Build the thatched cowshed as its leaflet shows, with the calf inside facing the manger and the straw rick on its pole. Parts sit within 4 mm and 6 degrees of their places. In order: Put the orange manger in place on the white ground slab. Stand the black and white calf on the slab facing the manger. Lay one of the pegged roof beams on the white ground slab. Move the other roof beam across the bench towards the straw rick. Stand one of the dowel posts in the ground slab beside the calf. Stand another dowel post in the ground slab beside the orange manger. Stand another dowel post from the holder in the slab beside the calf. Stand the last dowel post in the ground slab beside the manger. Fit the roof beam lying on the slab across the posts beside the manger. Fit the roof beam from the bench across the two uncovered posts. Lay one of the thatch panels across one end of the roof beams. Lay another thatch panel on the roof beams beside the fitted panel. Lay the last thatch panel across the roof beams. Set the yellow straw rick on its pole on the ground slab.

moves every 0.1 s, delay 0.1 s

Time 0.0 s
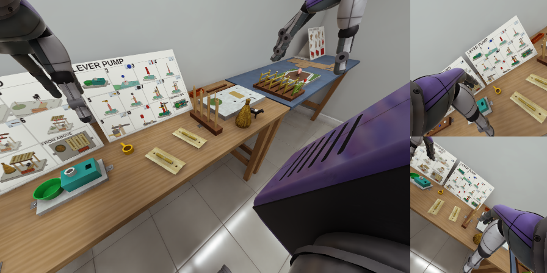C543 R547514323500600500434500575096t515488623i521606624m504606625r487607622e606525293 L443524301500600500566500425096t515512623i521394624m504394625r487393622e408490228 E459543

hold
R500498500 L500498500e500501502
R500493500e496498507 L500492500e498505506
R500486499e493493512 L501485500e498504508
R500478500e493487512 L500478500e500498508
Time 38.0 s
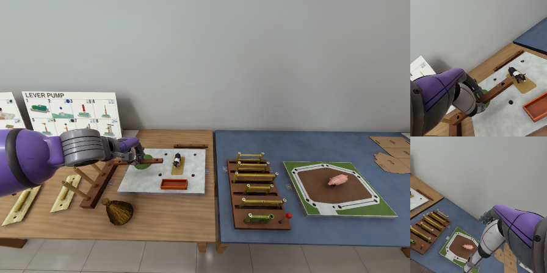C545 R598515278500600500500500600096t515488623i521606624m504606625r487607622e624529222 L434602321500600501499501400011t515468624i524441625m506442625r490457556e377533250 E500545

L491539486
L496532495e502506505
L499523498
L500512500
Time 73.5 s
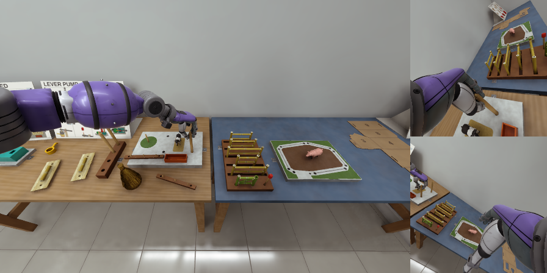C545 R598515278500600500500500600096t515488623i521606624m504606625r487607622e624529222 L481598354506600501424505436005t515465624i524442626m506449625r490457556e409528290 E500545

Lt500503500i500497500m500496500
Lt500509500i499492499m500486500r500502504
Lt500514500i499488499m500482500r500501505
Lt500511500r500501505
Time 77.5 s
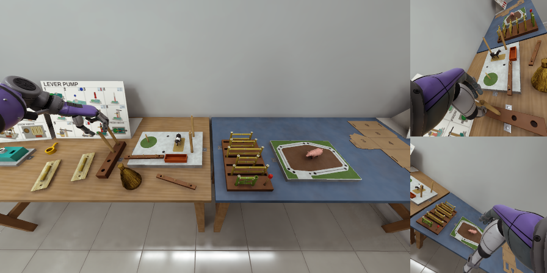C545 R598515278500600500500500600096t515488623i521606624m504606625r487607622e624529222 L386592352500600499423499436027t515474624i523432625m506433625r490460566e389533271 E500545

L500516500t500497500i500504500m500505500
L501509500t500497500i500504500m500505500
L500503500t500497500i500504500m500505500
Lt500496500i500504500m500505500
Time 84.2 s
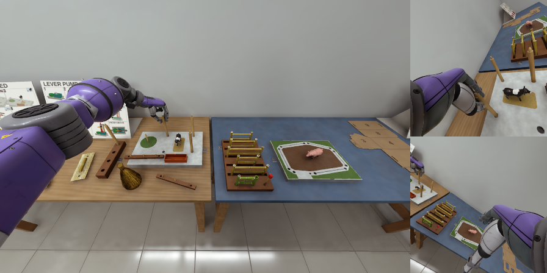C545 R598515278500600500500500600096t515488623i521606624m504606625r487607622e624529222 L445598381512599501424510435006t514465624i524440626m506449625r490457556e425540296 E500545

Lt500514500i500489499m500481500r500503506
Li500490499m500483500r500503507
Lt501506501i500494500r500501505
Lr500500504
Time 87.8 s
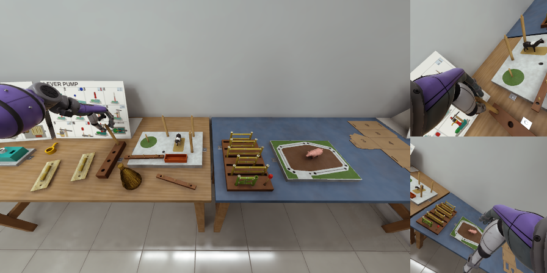C545 R598515278500600500500500600096t515488623i521606624m504606625r487607622e624529222 L386597365500600500458500409015t515468625i523439626m506437626r490460566e391534274 E500545

Lt500494500i500506500m500506500
Lt499494500i500506500m500506500
Lt500497499i500503499m500502499
Lt500492497i499503498m500503498r500500499
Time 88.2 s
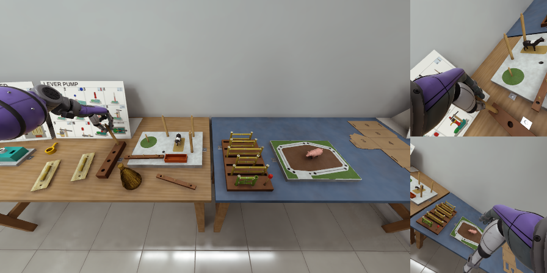C545 R598515278500600500500500600096t515488623i521606624m504606625r487607622e624529222 L386598365500600500458500409006t515464626i524445626m506443626r490460566e391535274 E500545

Lt501487495i499504498m500505497r500500497
Lt501485495i499505498m500507497
L500495500t501487495i499506498m500507496r500500497
L500485500r500500497e497490498
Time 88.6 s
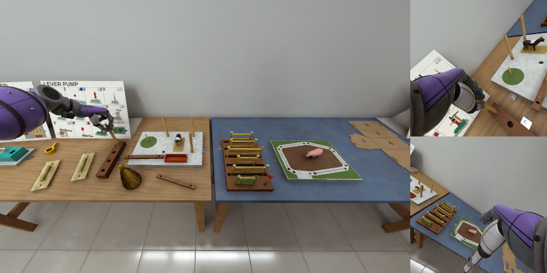C545 R598515278500600500500500600096t515488623i521606624m504606625r487607622e624529222 L386598365499600500458500409003t515462624i524445626m506443626r490460564e391535274 E500545

L500475500m499508496r500500497e496484497
L501467500
L509464498r500499497
L521464496
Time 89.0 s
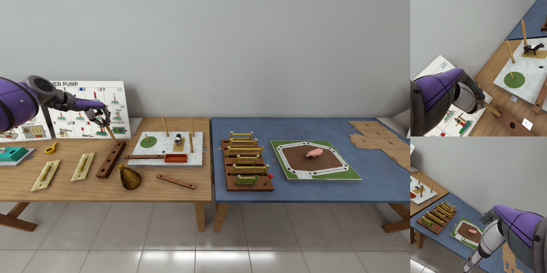C545 R598515278500600500500500600096t515488623i521606624m504606625r487607622e624529222 L386589365499600500458500409002t516462624i524446625m506442625r490460560e390530273 E500545

L535473493500500499500
L545488491t501489496r500499498
L551501490e495490494
L552507491
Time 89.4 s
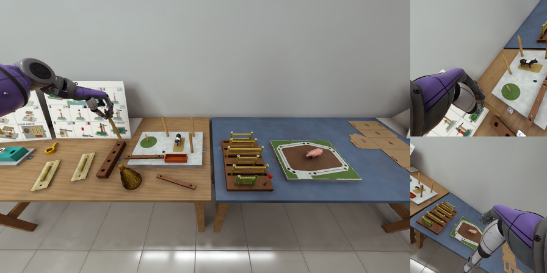C545 R598515278500600500500500600096t515488623i521606624m504606625r487607622e624529222 L399578362500600501458501409002t516461624i524446625m505442625r490459558e386524268 E500545

L552508490r500499499
L552508490
L553507490
L553508490e509492511
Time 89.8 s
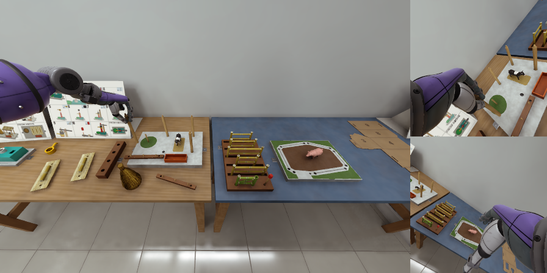C545 R598515278500600500500500600096t515488623i521606624m504606625r487607622e624529222 L418581359500600501458500409002t516462624i524446625m505443625r490457556e386521267 E500545

L550508490
L545509491
L535513493
L520516496
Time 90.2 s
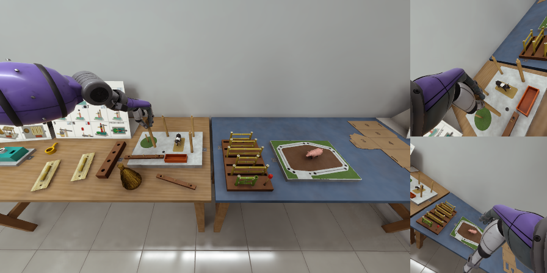C545 R598515278500600500500500600096t515488623i521606624m504606625r487607622e624529222 L441585354500600501458501409002t516462624i524446625m505443625r490457556e390519272 E500545

L509514498
L502507500
hold
hold
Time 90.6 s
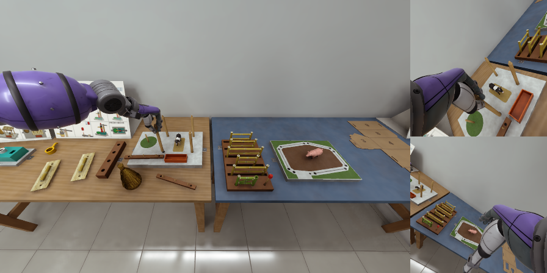C545 R598515278500600500500500600096t515488623i521606624m504606625r487607622e624529222 L446590353500600500458500409002t516462624i524446625m505443625r490457556e392520275 E500545

hold
L500502499501500500500
L500504498503500499500
L500506497504500499500
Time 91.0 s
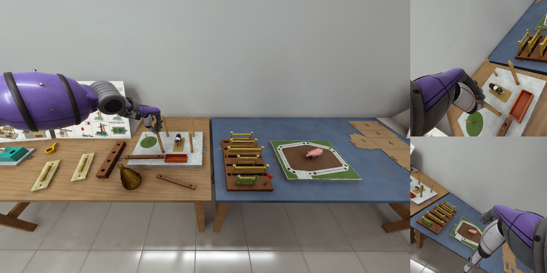C545 R598515278500600500500500600096t515488623i521606624m504606625r487607622e624529222 L447590353500600501458501409002t516462624i524446625m505443625r490457556e392520275 E500545

L499506497504500500500
L500507498503500500500
L500509499t500489496
L500510500e502502503
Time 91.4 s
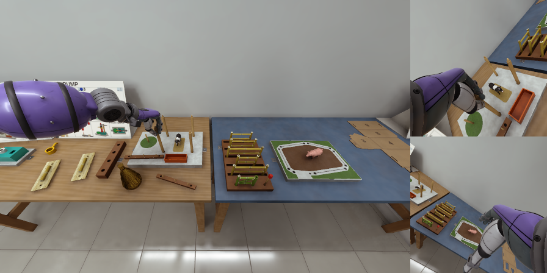C545 R598515278500600500500500600096t515488623i521606624m504606625r487607622e624529222 L446593353501600506458506409002t516462624i524446625m505443625r490457556e390522273 E500545

L500510500e503501504
L500511500
L500511500
L500508500
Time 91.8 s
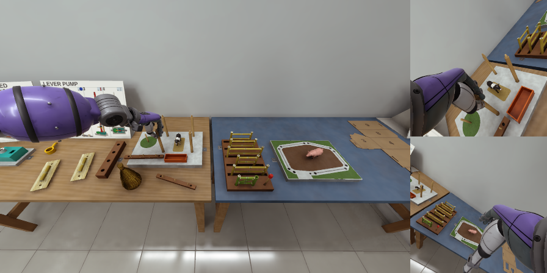C545 R598515278500600500500500600096t515488623i521606624m504606625r487607622e624529222 L446597352501600506458506410002t516462624i524446625m505443625r490457556e390523274 E500545

hold
hold
Lt499492497i499504498m500506497
Lt500497499i500501499m500502499
Lt500501500i500499500m500499500
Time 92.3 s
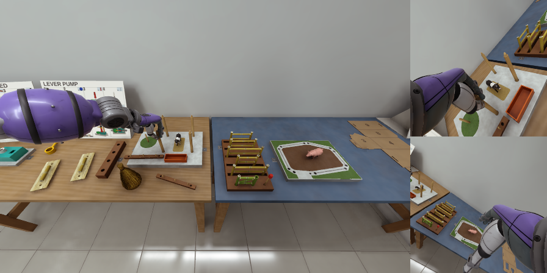C545 R598515278500600500500500600096t515488623i521606624m504606625r487607622e624529222 L446598353501600507458506410003t516462624i524446625m505442625r490457556e391524274 E500545

Li500498500m500498500
Lt500502500i500498500m500498500
Lt500502500i500497500m500498500
L500500500t500506500i500492500m500495500r500501502
Lt500511500i500487500m500489500r500501505
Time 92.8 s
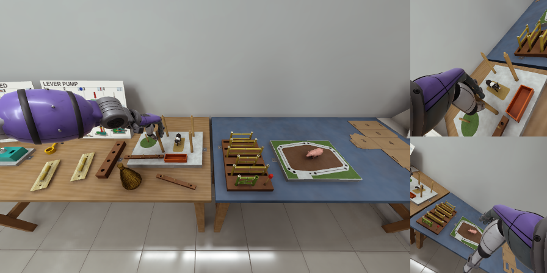C545 R598515278500600500500500600096t515488623i521606624m504606625r487607622e624529222 L446598352501600506458506409009t516465624i524443625m505439625r490457556e391524274 E500545

Lt500516500i500484500m501485500r500501505
Li500487501m501489500r500501506
Lr500501505
Lr500501504
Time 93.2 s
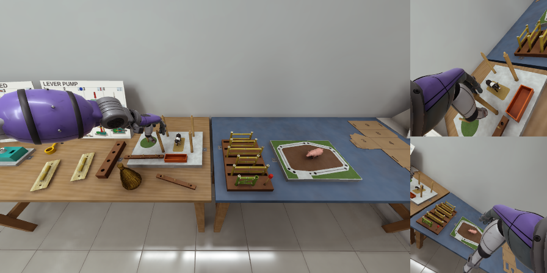C545 R598515278500600500500500600096t515488623i521606624m504606625r487607622e624529222 L446598352501600506458506410040t515480624i524426625m506425625r490459563e391524274 E500545

hold
hold
L500498500
L500491500
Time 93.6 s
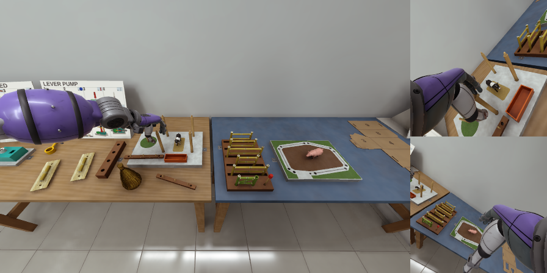C545 R598515278500600500500500600096t515488623i521606624m504606625r487607622e624529222 L446598352501600506458506410043t515482624i524424626m506424625r490460565e391524274 E500545

L500481500
L500473500500499500500
L498469499500498500500
L487475495499493500500
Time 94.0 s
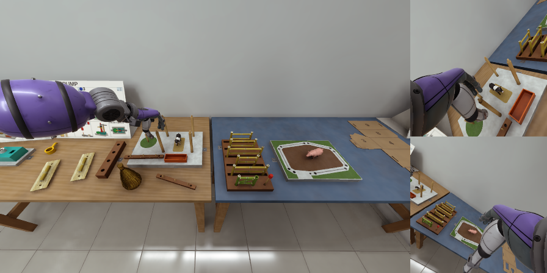C545 R598515278500600500500500600096t515488623i521606624m504606625r487607622e624529222 L446590352501600507459506409043t515482624i524424626m506424625r490460566e390521273 E500545

L473485490498488500500e487493482
L462500486497485499500e483498476
L458514485497485499500
L466530487497485500500
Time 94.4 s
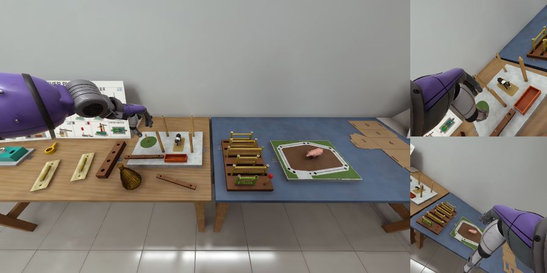C545 R598515278500600500500500600096t515488623i521606624m504606625r487607622e624529222 L435586348501600504475504403043t515482624i524424626m506424625r490460566e385519266 E500545

L476541491497484501500
L488544496498486501500
L496543499498488500500
L500533500499491500500e508511512
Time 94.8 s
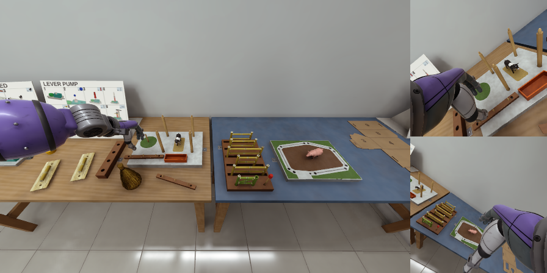C545 R598515278500600500500500600096t515488623i521606624m504606625r487607622e624529222 L426602345500600501495501400043t515482624i524424626m506424625r490460566e383525263 E500545

L500524500499494501500
L500512500500497501500
hold
L500500500
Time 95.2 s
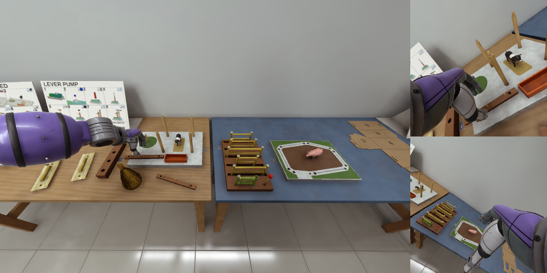C545 R598515278500600500500500600096t515488623i521606624m504606625r487607622e624529222 L426611345500600499503499400043t515482624i524424626m506424625r490460566e385529267 E500545

L500500500
L500501500t500497501i500505500m500503500
L500507500t500495501i500507500m500505500
L500514500i500507500m500505500
L501521500t499495500i499507500m500505500
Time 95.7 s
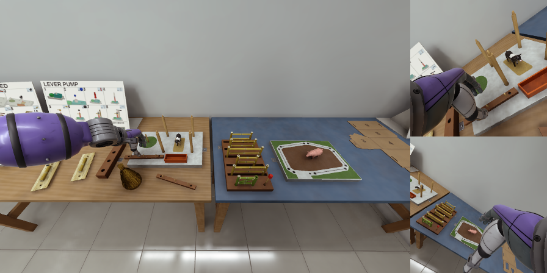C545 R598515278500600500500500600096t515488623i521606624m504606625r487607622e624529222 L426612345500600500503500400037t516479625i524429626m506427625r490460566e385530267 E500545

L501524500t499494500i499507500m500505500
L500522500t500494500i500507500m500505500
L500517500t500494500i500507500m500505500
L500509500t500494500i500507500m500505500
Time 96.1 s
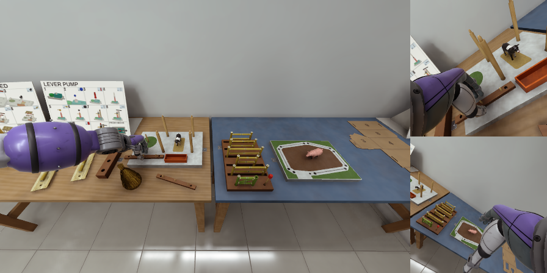C545 R598515278500600500500500600096t515488623i521606624m504606625r487607622e624529222 L426621345500600499503499400023t515473625i524437626m506433625r490460566e387534269 E500545

Lt500494500i500507500m500505500
Lt500498499i500502499m500505500
L500502500t500499499m500505500
Lm500506500
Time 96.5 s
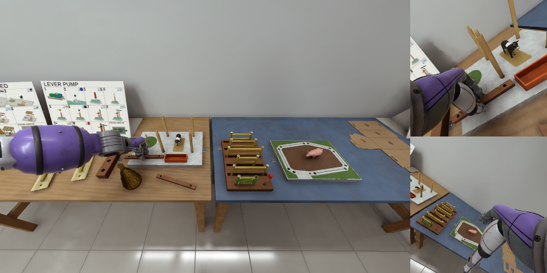C545 R598515278500600500500500600096t515488623i521606624m504606625r487607622e624529222 L426623345500600500503500400015t515470626i524442627m506438626r490460566e387535269 E500545

Lm500506499
L500499499t501491498i499504499m500502498
L500491499t502484496i499507498m500504497r500500497
L499480500t502479493i498509497m499506496e495487496
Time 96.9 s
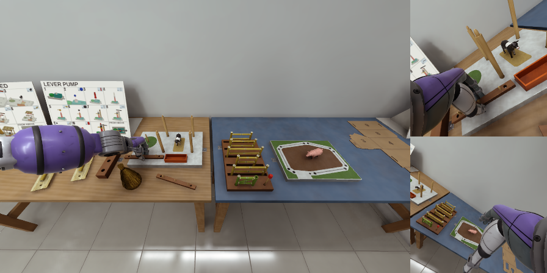C545 R598515278500600500500500600096t515488623i521606624m504606625r487607622e624529222 L426623345500600500503500400013t515470625i524442625m506443626r490460566e387535269 E500545

L500465501t502481494m499508497r500500497e493481493
L500456500i498510496m499509496r500500497e492479491
L501448501500500499500e492477489
L504447500r500500497e494478491
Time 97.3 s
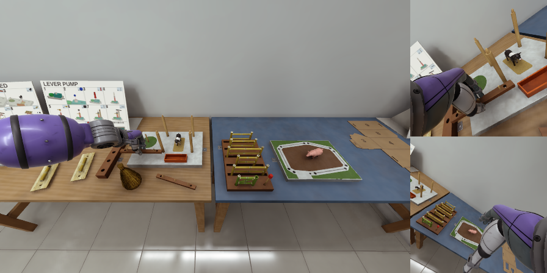C545 R598515278500600500500500600096t515488623i521606624m504606625r487607622e624529222 L426610345500600500503500400011t515468624i523442626m506442625r490460562e385529267 E500545

L512448503500501500500e499479497
L522454505i498510497r500499497e505482506
L535462509500501500500e513484517
L544474511e521488527
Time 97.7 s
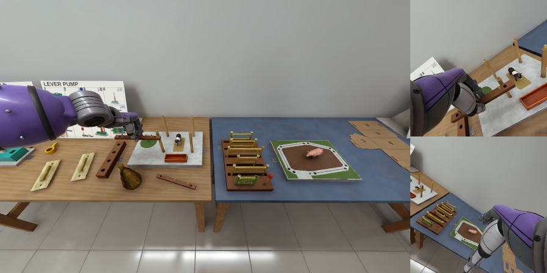C545 R598515278500600500500500600096t515488623i521606624m504606625r487607622e624529222 L431589346500600501502501400011t515468624i524442626m506442625r490459558e384521265 E500545

L550484512r500499499e528488532
L553492512500501500500
L550497512
L544504510r499499499
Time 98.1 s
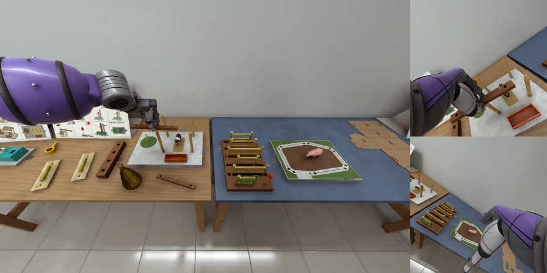C545 R598515278500600500500500600096t515488623i521606624m504606625r487607622e624529222 L450581351500600501501501400011t515468624i524442626m506442625r490458557e395516277 E500545

L530507507
L516513503
L505510501
hold
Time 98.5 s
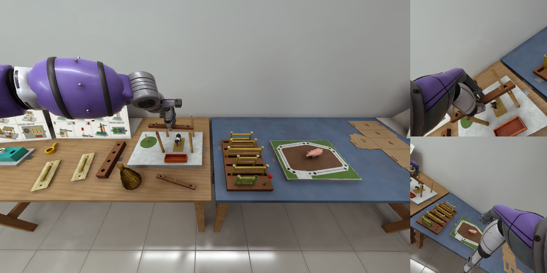C545 R598516278500600500500500600096t515488623i521606624m504606625r487607622e624529222 L463584354500600500501500400011t515468624i524442626m506442625r489457556e404518286 E500545

hold
L500500500
hold
L499502500501500498500e500498500
L499504500501500497500e497500498
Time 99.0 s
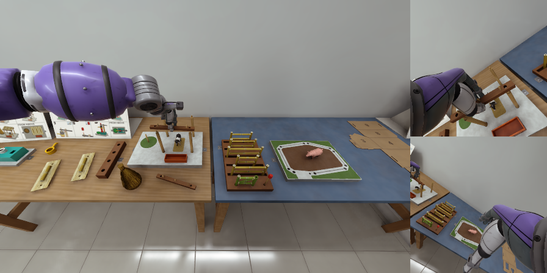C545 R598516278500600500500500600096t515488623i521606624m504606625r487607622e624529222 L464585354501600500501500400011t515468624i524442626m506442625r489457556e404518286 E500545

L499505500501499497500
L500506500501499497500
L500508500
L500508500
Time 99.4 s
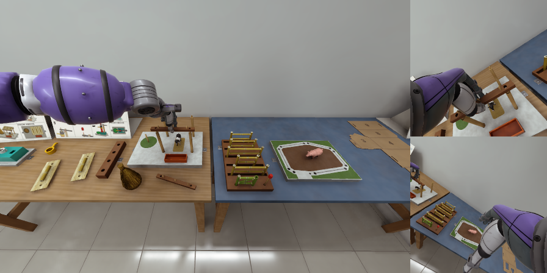C545 R598515278500600500500500600096t515488623i521606624m504606625r487607622e624529222 L464587354504600502501502400011t515468624i524443626m506442625r489457556e403519285 E500545

L500508500
L500508500
hold
hold
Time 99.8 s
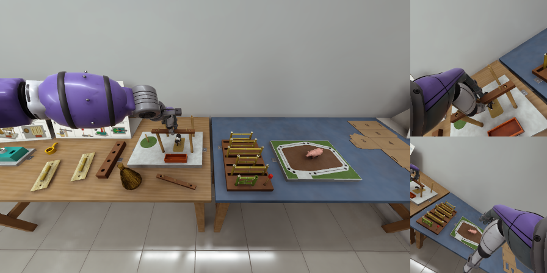C545 R598515278500600500500500600096t515488623i521606624m504606625r487607622e624529222 L464590354505600502502502400011t515468624i524442626m506442625r489457556e403521285 E500545

hold
hold
L500501500t501482494m500508497
L499502500
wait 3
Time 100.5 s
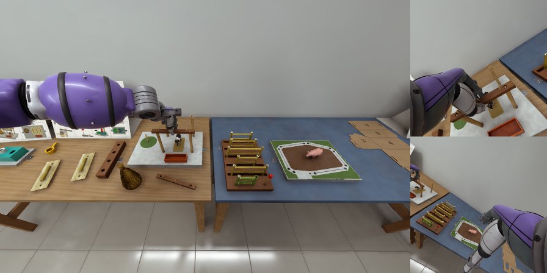C545 R598515278500600500500500600096t515488623i521606624m504606625r487607622e624529222 L464591354505600502502502400011t515468624i524443626m506442625r489457556e403521285 E500545

Lt500491497i499505498m500504498
Lt501500500i500501500m500501500
Lt500501500i500499500m500499500
Lt500501500i500498500m500498500
Lt500501500i500497500m500497500
Lt500502500i500497500m500497500
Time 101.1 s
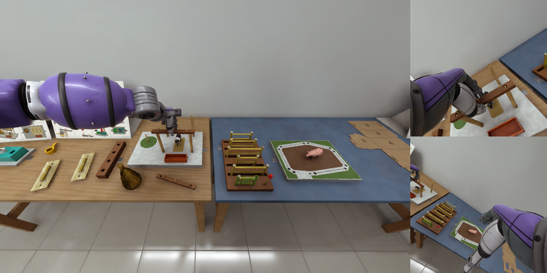C545 R598515278500600500500500600096t515488623i521606624m504606625r487607622e624529222 L464591354505600502502502400015t515471625i524441626m507441626r489457556e403521285 E500545

Lt500507500i500490500m500491500r500502504
Lt500512500i500486500m500487500r500501505
Li500487500m500488500r501501505
Lt500505500r501501506
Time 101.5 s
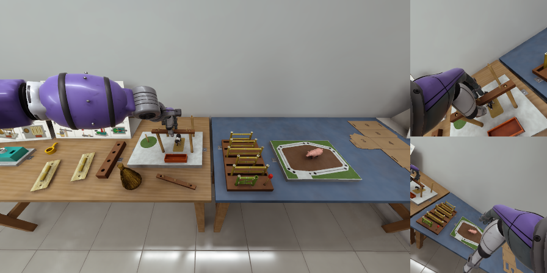C545 R598515278500600500500500600096t515488623i521606624m504606625r487607622e624529222 L464591354505600502502502400031t515477625i524431626m507432626r489458559e403521285 E500545

hold
Lr500501504
hold
hold
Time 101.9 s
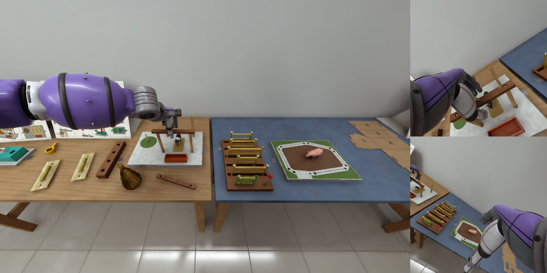C545 R598515278500600500500500600096t515488623i521606624m504606625r487607622e624529222 L464591354505600502502502400043t514482625i524424626m507425626r490460565e403521285 E500545

L500495500
L500486500
L501474499500501500500
L501465497500503501500e495482494
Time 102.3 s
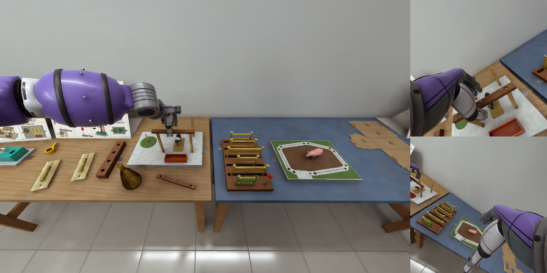C545 R598515278500600500500500600096t515488623i521606624m504606625r487607622e624529222 L464587354505600502502502400043t514482625i524424626m507425626r490460566e403520285 E500545

L501472487500506501500e492483491
L502492471499509501500e486492487
L503514461499509501500
L503528460499508502500
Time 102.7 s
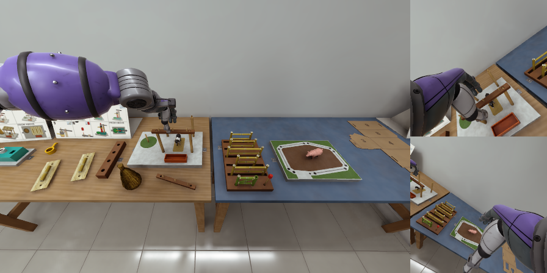C545 R598515278500600500500500600096t515488623i521606624m504606625r487607622e624529222 L464580346504600501492502400043t514482625i524424626m507425626r490460566e399515281 E500545

L503536460499507502500
L503538461499507501500
L503538462500507500500e492520493
L503540463500507501500e494520495
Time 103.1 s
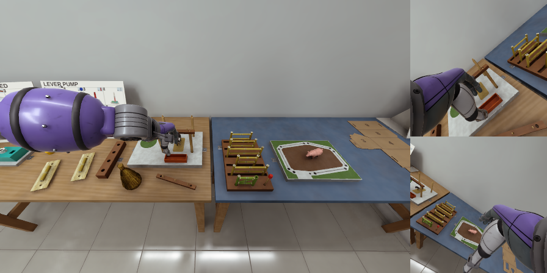C545 R598515278500600500500500600096t515488623i521606624m504606625r487607622e624529222 L466594330502600501482501402043t514482625i524424626m507425626r490460566e394522278 E500545

L503542469499506501500e498522498
L502542479499506501500e501523500
L501538487499505501500e502520501
L500530494500504501500e503515502
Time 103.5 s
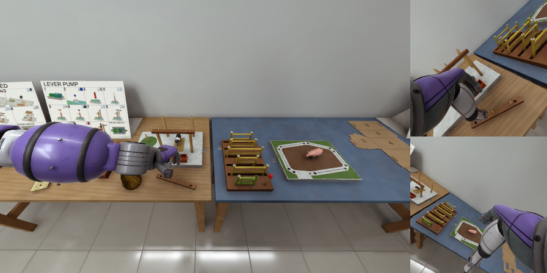C545 R598515278500600500500500600096t515488623i521606624m504606625r487607622e624529222 L467609320500600500474500403043t514482625i524424626m507425626r490460566e393530276 E500545

L500518498500502500500
hold
hold
hold
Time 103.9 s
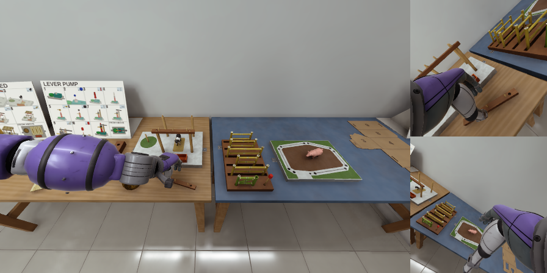C545 R598515278500600500500500600096t515488623i521606624m504606625r487607622e624529222 L467617318500600500471500404043t514482625i524424626m507425626r490460566e394535277 E500545

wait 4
L500506500500501500500t501494500i500507500m500506500
L500514500
L500522500t500494500i500508500m500506500
L500525500t500495500i500508500m500506500
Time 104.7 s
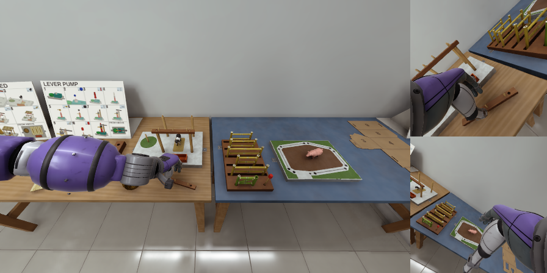C545 R598515278500600500500500600096t515488623i521606624m504606625r487607622e624529222 L467619318500600500470500405037t515479625i524428626m507428626r490460566e394536277 E500545

L500522500t500495500i500508500m500506500
L500515500t500495499i500508499m500506499
L500508500t500494499i500508499m500506499
Lt500495500i500507500m500505500
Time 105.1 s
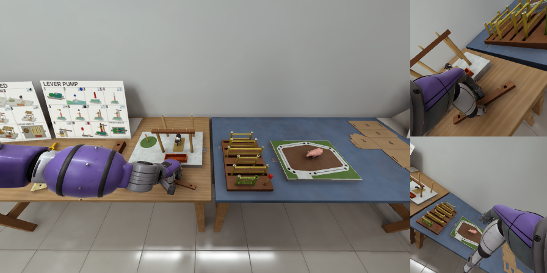C545 R598515278500600500500500600096t515488623i521606624m504606625r487607622e624529222 L467628318500600500470500405022t515473625i524438626m507435626r490460566e396542277 E500545

Lt500499500i500504500m500504500
L500501500500501500500t500502500i500500499m500504500
Lm500505500
Lm500505500
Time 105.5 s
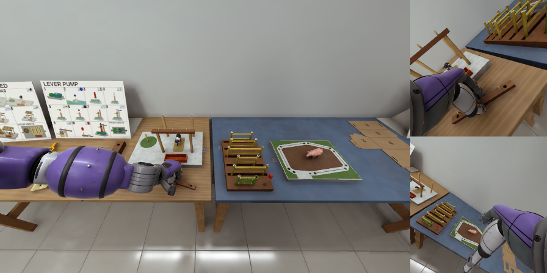C545 R598515278500600500500500600096t515488623i521606624m504606625r487607622e624529222 L467629318500600500470500405014t515471625i524443626m507441625r490460566e396543277 E500545

L499499499t500494499i499503499m500501499
L499491499500499500500t501487497i499506499m499502498r500500498e499492501
L500480500t501481495i498508498m499505497r500500497
L501466501500498500500t502482494i498509497m499507496r500500497
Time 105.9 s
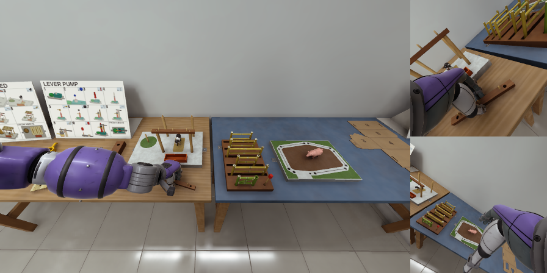C545 R598515278500600500500500600096t515488623i521606624m504606625r487607622e624529222 L466628318500600500469500405013t515471624i524443625m507443625r490460566e396541277 E500545

L500457501500497500500t502483495i498510497m500509496r500500497
L500450502500496500500r500500497e493472497
L500449503500496500500i498510496r500500497e496470498
L500448508500495500500m499508496r500500497e498468499
